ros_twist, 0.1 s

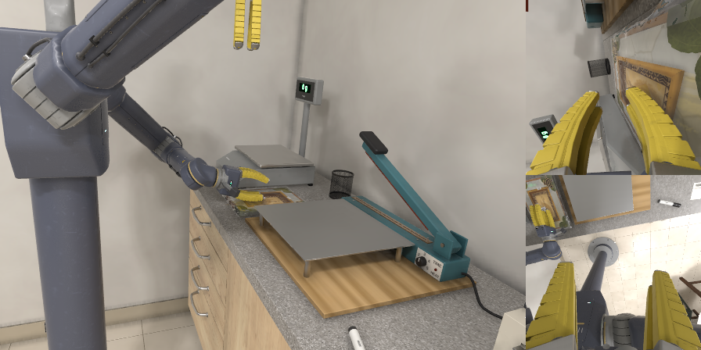R 381 -234 497, 0 0 -100, -25 -97 0, 110. L 586 141 58, 97 3 -25, -25 -1 -97, 42. Camera 145 -1006 479, 34 89 -29, 94 -33 7

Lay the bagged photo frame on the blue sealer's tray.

right_twist: {linear: {x: 0.000, y: 0.000, z: 0.000}, angular: {x: 0.00, y: 0.00, z: 0.00}}
right_gripper: {position: 0.110}
left_twist: {linear: {x: -0.130, y: 0.002, z: -0.001}, angular: {x: 0.00, y: 0.00, z: 0.00}}
left_gripper: {position: 0.042}
